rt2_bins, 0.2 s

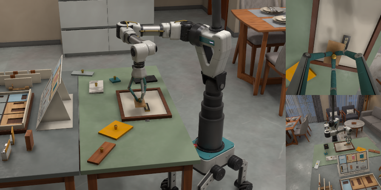R 535 -76 70, 1 1 -100, -68 73 0, 9, tips 0 -10 198, 10 6 198, -10 6 199. Base. Camera 1817 1578 1121, -56 -71 -44, -78 62 -1

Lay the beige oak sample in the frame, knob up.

0 126 120 116 128 128 130 255 128 127 129 126 129 127 128 129 127 128 128 128
